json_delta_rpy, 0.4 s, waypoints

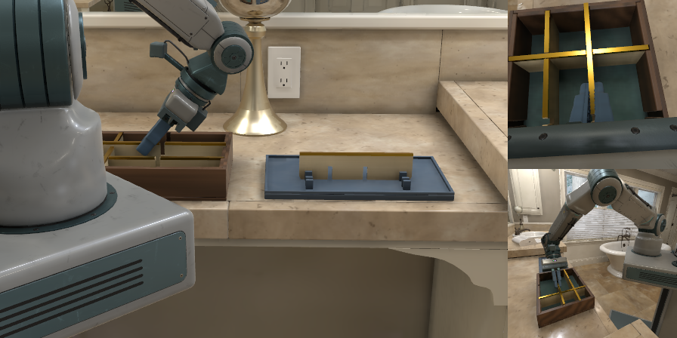R 433 349 54, -46 45 -76, 69 72 1, 5. Base. Camera -275 -705 463, 63 70 -34, 74 -67 0

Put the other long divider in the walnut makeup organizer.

{"arm": {"position": {"x": 0.6, "y": -0.2, "z": -6.8}, "rotation": {"roll": 0.0, "pitch": -0.1, "yaw": -0.1}, "grip": 0.00}}
